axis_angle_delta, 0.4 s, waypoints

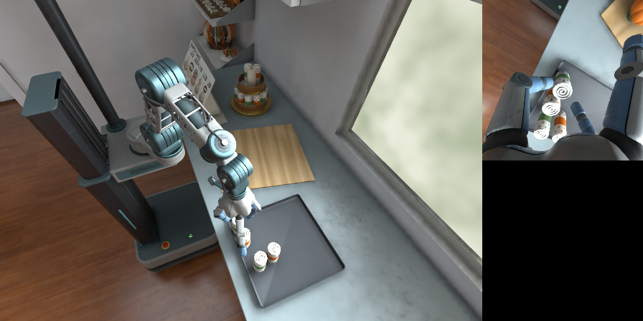R 289 -471 934, 0 0 -100, 97 -24 0, 54, tips 0 -36 158, 124 0 138, 0 36 158, -124 0 138. Base. Camera 177 -813 1683, 22 59 -78, 93 -37 -2

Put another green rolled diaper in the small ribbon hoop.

position: 0.0 0.0 -1.9; rotation: -0.90 -0.43 -0.08 0.2; gripper: 3.8; thumb: 0.0 0.8 0.0; index: 0.1 0.0 0.0; middle: 0.0 -0.8 0.0; ring: 0.0 0.0 0.0
base: 0.0 0.0 0.0
